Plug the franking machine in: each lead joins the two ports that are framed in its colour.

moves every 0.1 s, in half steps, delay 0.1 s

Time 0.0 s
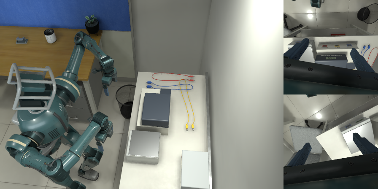C552 R439839438500600500537500593110e394797380 L441833527500600501538500593110e399787588

hold
B500501500
B501504500
B501508501
B501512502
B502515502
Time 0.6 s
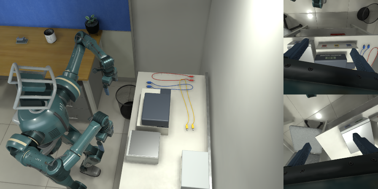C552 R440839440500600500537500593110e395797381 L442833528500600501538499593110e400787590

B503518502
B503522502
B503525503
B503528503
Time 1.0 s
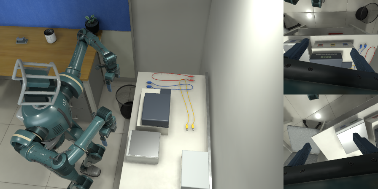C552 R444839447500600500536500593110e399797389 L446833536500600501537499593110e403787597

B504530503
B505532504
B505534504
B504536504
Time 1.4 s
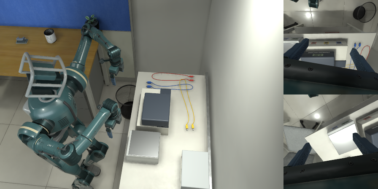C552 R451839460500600500535500594110e407797401 L452833549500600501536499593110e409787609

B504537504
B505538504
B505538504
B505538504
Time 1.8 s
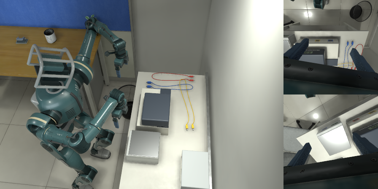C552 R459839476500600500534500594110e416797416 L458833564500600501535499594110e415787624

B505538504
B505537504
B505535504
B504534504
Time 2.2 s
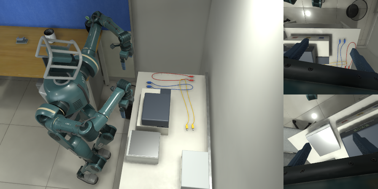C552 R467839492500600500533500594110e425797432 L466833581500600501534500594110e421787640

B504532504
B504530504
B504527503
B503525503
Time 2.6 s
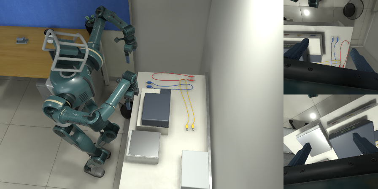C552 R474839506500600500532500595110e432797445 L472833595500600500533500595110e426787653

B503521502
B502518502
B502515502
B501511501
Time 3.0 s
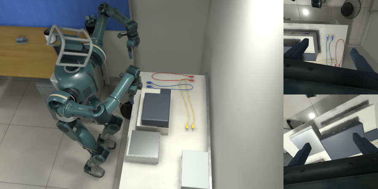C552 R479839516500600500531500595110e437797454 L476833604500600500532500595110e430787663

B501507501
hold
hold
hold
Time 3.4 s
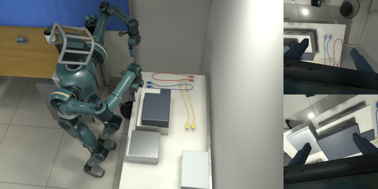C552 R480839519500600500531500595110e439797458 L477833608500600500532500595110e431787666

hold
hold
hold
R499500502502502501500
R493502512509504504500
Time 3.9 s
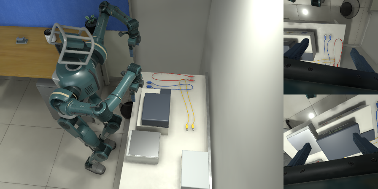C552 R480839519500600500531500595110e439797458 L477833607500600501532500595110e431787666

R488502522516510506500e497506490
R482500532523514508500e494506487
R477498544530520512500e493510481
R472492554538526518500e495514481
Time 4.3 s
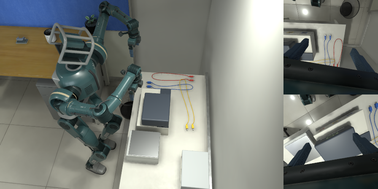C552 R478839523496599511537491592110e439798456 L477833607500600501531500595110e431787666

R467482559544530525500e491516476
R464470564550536529500e490520472
R463456567555542538500e486524466
R466438564557546548500e484526465
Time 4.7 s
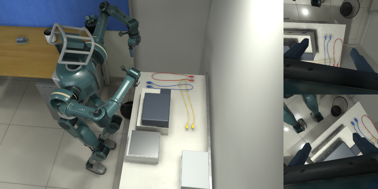C552 R470835536486589544560472575110e437801451 L477833607500600501532500595110e431787666

R471420558558550558500e481528464
R479406550560552570500e482530466
R493394535560552581500e476532461
R511386516561552591500e474532462
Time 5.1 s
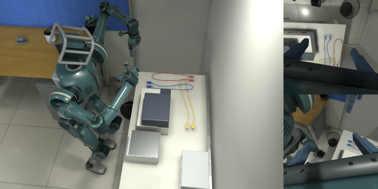C552 R464819549479552583592483534110e433807444 L477833607500600501532500595110e431787666

R526386495561550599500e473532464
R542392473560546608500e468536461
R560408454560542614500e467534464
R571432436561538620500e465534466
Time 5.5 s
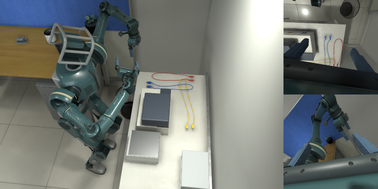C552 R469794549497499600588548503110e427813435 L477833607500600501532500595110e431788666

R580460423562534622500e463536467
R580490415562530622500e462534469
R575520412562528622500
R565550413559526618500
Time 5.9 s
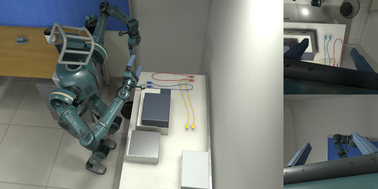C552 R485784533539472588518596523110e419820428 L477833607500600501532500595110e431787666

R549574417558524615500
R531592425555522611500
R513604436550522604500
R495608447544524598500e466520485
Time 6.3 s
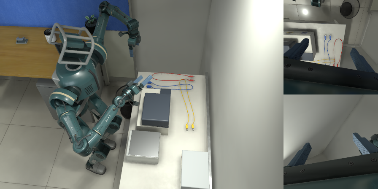C552 R497799515573490568450560563110e410825422 L477833607500600501532500595110e431787666

R479608456539522593500e467514487
R465602464534520584500e468510488
R454592471528520575500e470506490
R450582479524518568500e477508494
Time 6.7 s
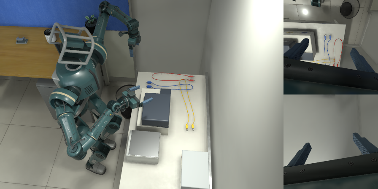C552 R493822505578526557442496581110e402828419 L477833607500600501531500595110e431787666

R452568485518516557500
R455556488513514546500
R460542491508510537500
R471530494506508529500
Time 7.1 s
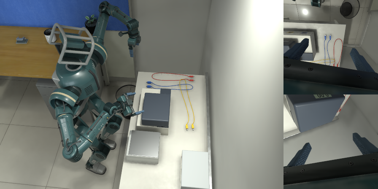C552 R483838501567551554462462584110e397830417 L477833607500600501532500595110e431788666

R482518497505504517500
R491508498
R498502499501500502500
hold
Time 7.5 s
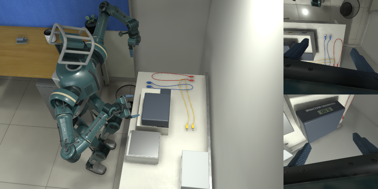C552 R478843500561558553471454584110e395830417 L477833607500600501532500595110e431788666

hold
hold
L501500502
L504506507500496500500
L511514516498492499500
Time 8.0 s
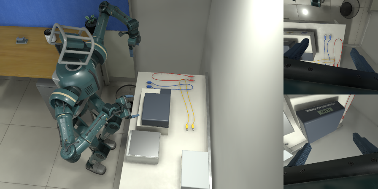C552 R478843500561559553471454584110e395829417 L477833608500600501532499595110e431788666

L517522524495488497500
L523534531495484497500e507556525
L528546532494482500500e513570525
L531558529494482500500e517582522
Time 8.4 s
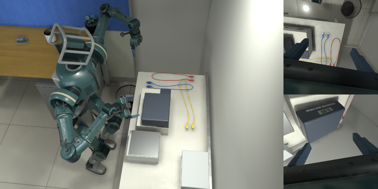C552 R478843500561558553471454584110e395829417 L480838612501600498523502597110e431796670

L533568520496482499500e521590517
L534574509496484501500e531596508
L532580495498486501500e541594497
Re502500499 L533580478500490500500e544594487
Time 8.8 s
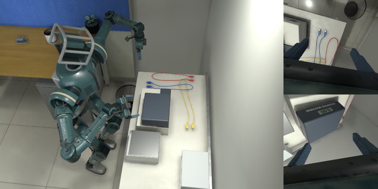C552 R478843500561558553471454584110e395829417 L487852617502600493510507599110e436815673

L531578462500494500500e551592475
L529568450501498498500e553578466
L525560443505500496500e553570460
L524548439505502495500e552556456
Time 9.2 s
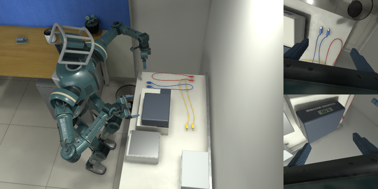C552 R478843500561559553471454584110e395830417 L495869610502600493505507600110e447835669

L521536442505504495500e546544458
L515526450505504495500e537532462
L509518460505502495500e527520471
L505510474503502495500
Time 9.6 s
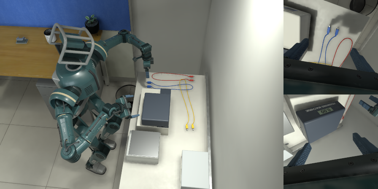C552 R478843500561559553471454584110e396830417 L499877597506600497507502600110e458846659

L503504489
hold
hold
hold
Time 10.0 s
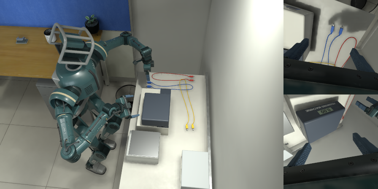C552 R478843500561559553471454584110e395830417 L500879594508600498508501600110e460847656

L504522505501500502460
L507546509501502504460
L507572510502502506460
L509588508502500506460
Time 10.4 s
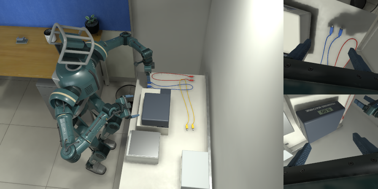C552 R478843500561559553471454584110e395830417 L501885595506600499509501600094e459848657

L506590498502500506460
L504578493502502506460
L504558493501502504460
L503538495501500502463
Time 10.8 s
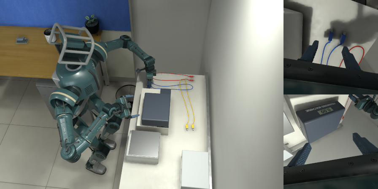C552 R478843500561559553471454584110e395830417 L502904595501600500509500600058e458854655

L501516496
L499504498
L500500500
hold
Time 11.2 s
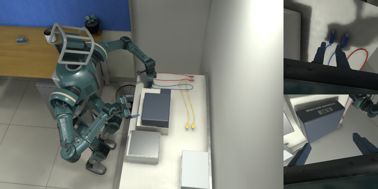C552 R478843500561558553471454584110e395830417 L503907594500600500509500600025e458856654

L498500501
L482506503
L466514505500498500500
L466524504
L474532503
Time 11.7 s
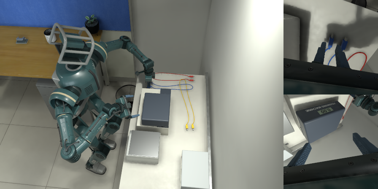C552 R478843500561558553471454584110e395830417 L499909595501600500508500600025e456856656

L486532502
L496524501
L498514501
hold
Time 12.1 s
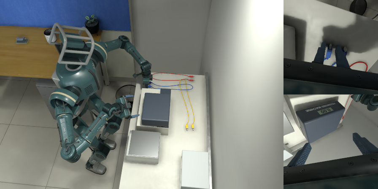C552 R478843500561559553471454584110e395830417 L496915595500600500508500600025e453857657

hold
L502500499500498500474
hold
hold
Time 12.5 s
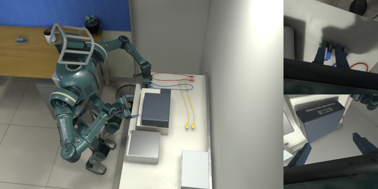C552 R478843500561559553471454584110e395830417 L495916595500600500508500600020e453857657

hold
hold
hold
R508504521502496506460 L500474500500502500500
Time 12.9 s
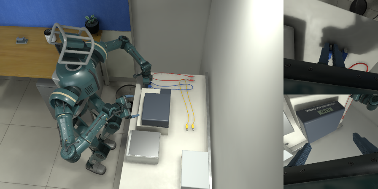C552 R478843500561559553471454584110e395830417 L496916595500600500507500600011e453857657

R518508543502492514460 L501450498500504500500
R530510562504488522460 L503446497499510496500
R538512576506484527460 L505452496498518492500
R541514584506482529460 L509462493497528490500
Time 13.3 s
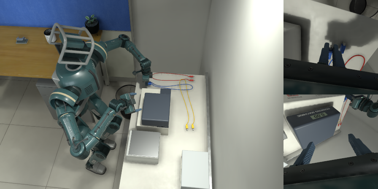C552 R483844510549564559472448581084e407830421 L496906594503600499513500599011e454854658

R539512587508482529460 L510472491499532488500
R539512587508484529461 L510476491498534486500
R539512585506484527500 L510476491498536486500
R541510584506484527500 L510478491498534486500
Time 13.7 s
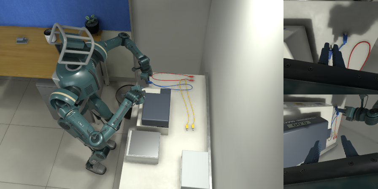C552 R492847530525569567474438574048e429831436 L498900593512599497537499593011e454851659

R540510582506484529500 L509478489496534487500
R540512582508482529500e562500601 L507476490496534487500
R538516583508484527500e556496609 L507476490498534486500
R532520576505488524500 L509476489498534486500
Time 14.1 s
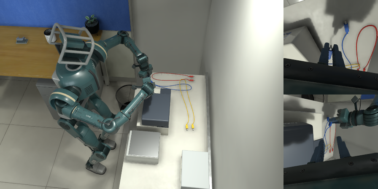C552 R500850548500569573479429567032e444832457 L500895591520597490560495580011e453848661

R525522566504490520500 L509476489498534486500
R513522546503494512500 L509476489498536486500
R504518528 L507476488498536486500
R501510512 L506476486498534486500
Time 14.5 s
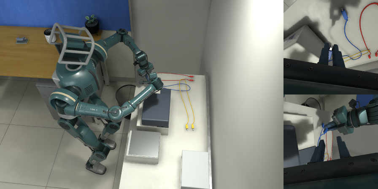C552 R504854561486566574484425564032e451832477 L502889588527595483578489561011e452845663

R501504504 L508476485496534487500
L509478487496534487500
L507478488498534486500
L506478486498534486500
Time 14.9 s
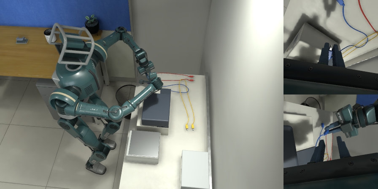C552 R504855562487566574484425564032e451833479 L503884585531591473590481539011e451842665

L508478485498534486500
L508478485498534484500
L506478484498536484500
L504478484498536486500
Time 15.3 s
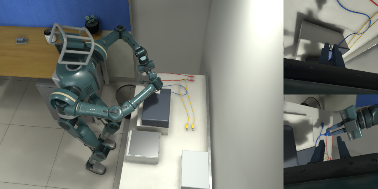C552 R504855562487566574484425564032e451833479 L505879582533587464594470515011e450840666

L506478486496534487500
L506476486496534487500
L506476486498534486500
L506478486498534486500
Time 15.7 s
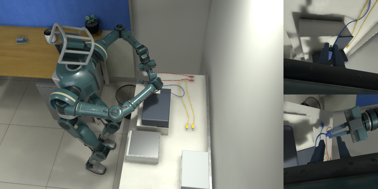C552 R504855562487566574484425564032e451833478 L506874579531583453591461491011e449838667

L504478484498534486500
L504478484498536486500
L504478486498536486500
L504478484498534486500
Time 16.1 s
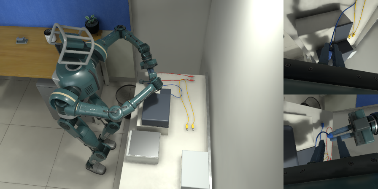C552 R504855562487566574484425564032e451833478 L507870575526579445581451468011e450839666

L504478484498534486500
L502482485498532486500
L501484487499528488500
L501486489498522492500
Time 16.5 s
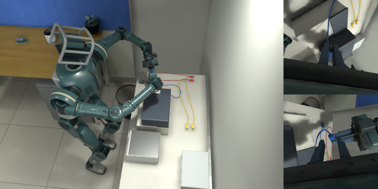C552 R504855562487566574484425564032e451833478 L508865572519576438565443450011e453841664

L502492493498514494500
hold
L500498500500502500500
Le501494502
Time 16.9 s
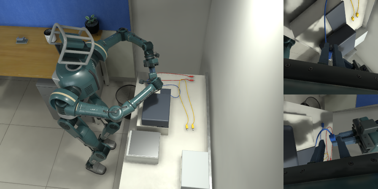C552 R504855562487566574484425564032e451833478 L508864571516575436558440445011e454842663

hold
hold
R500508515
R502518529502498499500
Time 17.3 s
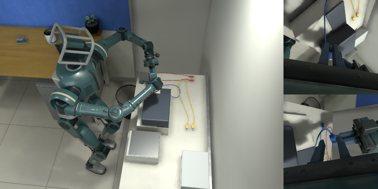C552 R504855562487566574484425564032e451833478 L508863571516575436558440445011e454842663

R500524535
R499524532
R497522526
R497516520
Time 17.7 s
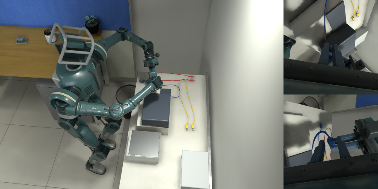C552 R504860569487566574483425564032e452835484 L508863571516575436558440445011e454842663

R499508511
hold
hold
R500502500500500500468
hold
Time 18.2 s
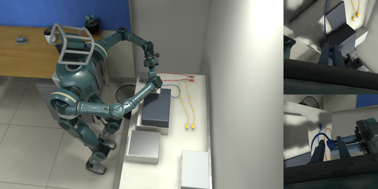C552 R504862571487565574483425563032e452836486 L508864571516575436558440445011e454842663

R500502500
hold
hold
hold
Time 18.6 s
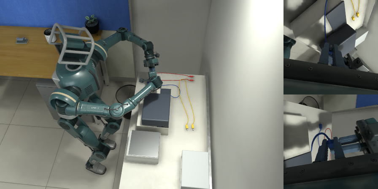C552 R504862571487565574483424563016e452837486 L508864571516575436558441445011e454842663

hold
hold
L500500500500500500515
hold
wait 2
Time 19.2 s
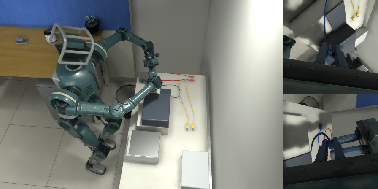C552 R504862571487566574483425563016e452837486 L508863571516575436558440445025e454842663

L498492507
L496474522
L493462535500498500500
L493462540501494502500
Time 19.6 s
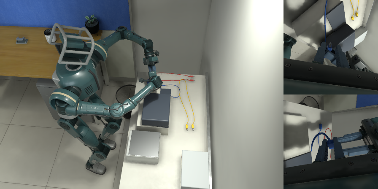C552 R504862571487566574483425563016e452837486 L507860574516575436558440445026e453840664

L495480533502486506500
L500502523501476510500
L504518515501470512500
L504526513501468512500
